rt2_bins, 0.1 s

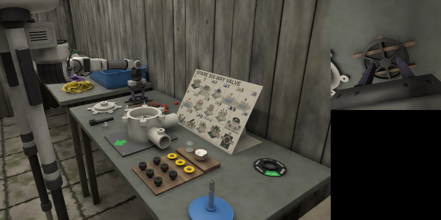R 821 308 789, 1 -1 -100, 99 -14 1, 58. Base. Camera -52 -1006 1310, 60 71 -37, 76 -65 -3

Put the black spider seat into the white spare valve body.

0 128 128 129 128 128 128 172 128 128 128
